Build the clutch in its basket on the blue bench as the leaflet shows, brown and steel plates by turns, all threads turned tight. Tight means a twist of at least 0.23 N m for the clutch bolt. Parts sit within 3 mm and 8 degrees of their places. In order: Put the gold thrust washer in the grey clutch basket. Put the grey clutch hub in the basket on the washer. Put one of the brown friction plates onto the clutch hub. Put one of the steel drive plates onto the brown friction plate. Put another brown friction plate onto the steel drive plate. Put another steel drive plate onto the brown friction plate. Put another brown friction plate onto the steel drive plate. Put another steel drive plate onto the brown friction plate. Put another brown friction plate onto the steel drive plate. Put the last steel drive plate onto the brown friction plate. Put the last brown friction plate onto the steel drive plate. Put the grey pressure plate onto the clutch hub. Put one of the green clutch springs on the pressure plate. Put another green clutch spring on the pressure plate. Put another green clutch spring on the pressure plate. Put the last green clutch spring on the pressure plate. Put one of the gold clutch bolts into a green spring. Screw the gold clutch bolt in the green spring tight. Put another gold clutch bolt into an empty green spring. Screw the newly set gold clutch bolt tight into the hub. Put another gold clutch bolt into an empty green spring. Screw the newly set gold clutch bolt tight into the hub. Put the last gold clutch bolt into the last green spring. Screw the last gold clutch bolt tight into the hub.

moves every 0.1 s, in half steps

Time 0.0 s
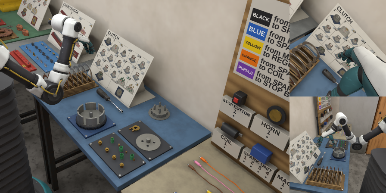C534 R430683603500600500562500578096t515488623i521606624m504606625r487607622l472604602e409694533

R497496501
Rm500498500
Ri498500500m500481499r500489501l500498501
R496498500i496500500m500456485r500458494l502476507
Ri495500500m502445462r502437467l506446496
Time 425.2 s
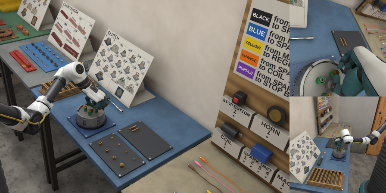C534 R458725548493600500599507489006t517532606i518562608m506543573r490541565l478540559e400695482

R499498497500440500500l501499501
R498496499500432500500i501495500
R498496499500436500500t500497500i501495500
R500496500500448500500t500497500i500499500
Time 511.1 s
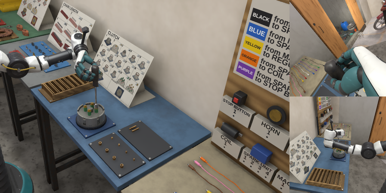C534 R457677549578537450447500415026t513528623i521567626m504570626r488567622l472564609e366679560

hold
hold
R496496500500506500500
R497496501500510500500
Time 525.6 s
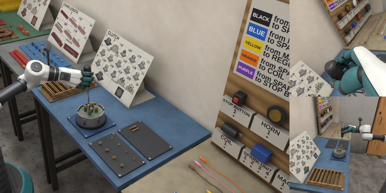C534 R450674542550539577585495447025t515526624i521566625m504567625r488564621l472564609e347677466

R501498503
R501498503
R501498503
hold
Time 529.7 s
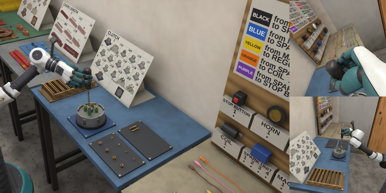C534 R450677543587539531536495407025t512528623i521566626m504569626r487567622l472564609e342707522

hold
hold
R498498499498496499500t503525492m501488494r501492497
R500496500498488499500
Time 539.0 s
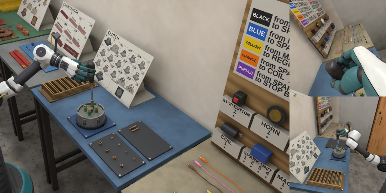C534 R452677556583539539545494411025t515527624i521566625m504567625r488565621l472564609e341707533

R496488500501490498500
R496488500498488499500
R496492500498488499500
R498494499500488500500
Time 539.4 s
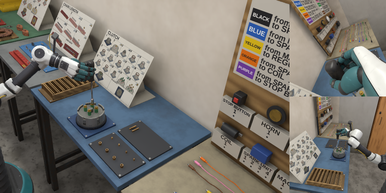C534 R452676556580539546552493415025t515527624i521565625m504567625r488565621l472564609e342707529

R498494499500490500500
R497494501500494500500
hold
hold
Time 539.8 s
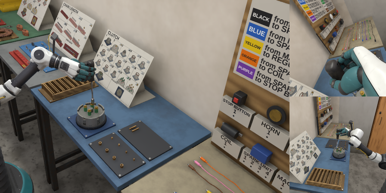C534 R452676556578539550556494417025t515527624i521565625m504567625r488565621l472564609e342707526

hold
R502486504500496500500
R510476506500494500500
R518470509
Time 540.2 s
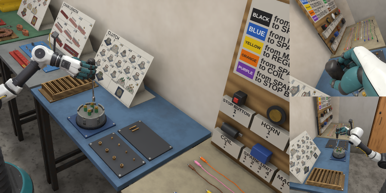C534 R453673557576539552558494419025t515527624i521565625m504567625r488565621l472564609e344706526

R519474512
R511482509
hold
hold
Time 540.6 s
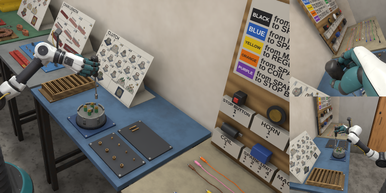C534 R456671558576539552558494419025t515527624i521565625m504567625r488565621l472564609e348705529

hold
hold
R499498494500494500500
R500502488500486500500
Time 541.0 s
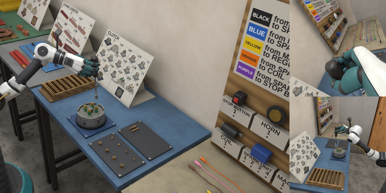C534 R456671558575539554561494421025t515527624i521565625m504567625r488565621l472564609e348705527

R502504478498478499500
R505508470497472501500
R505508465499468502500
R504508467499468502500
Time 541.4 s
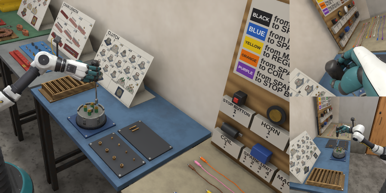C534 R457673553564540566573493432025t515527624i521565625m504567625r488565621l472564609e350701506

R503504476497474501500
R500502486497482501500
R499500494500490500500
hold
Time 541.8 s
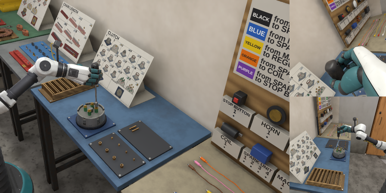C534 R458675549554541574583493444025t515527624i521565625m504567625r488565621l472564609e350695490

hold
hold
R497498501
R497502501
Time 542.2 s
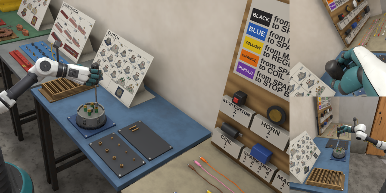C534 R457675549554541574582493444025t515527624i521565625m504567625r488565621l472564609e350695489

R497504501
R499504502
R499502502
R499504502
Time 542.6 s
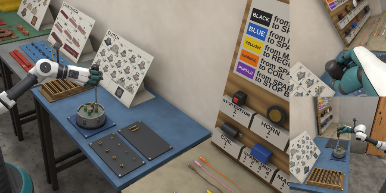C534 R458676549554541574582493444025t515527624i521565625m504567625r488565621l472564609e350695490

R496504502500508500500
R496504502499516502500
R498504503499518502500
R500504504499518502500
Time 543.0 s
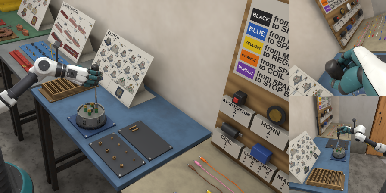C534 R457677549561541568577493436025t516527624i521565625m505567625r488564621l472564609e349698495

R498504503500512500500
R499504502t502529490i499485496m500491497r500498500
hold
hold
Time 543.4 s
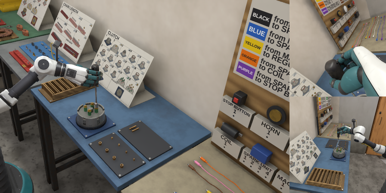C534 R458677549563540566574492433025t516527624i521566625m505567625r488565621l472564609e348700499

R499504502501508503500
R498504503501516503500
R498504506499520502500
R498504506499520502500
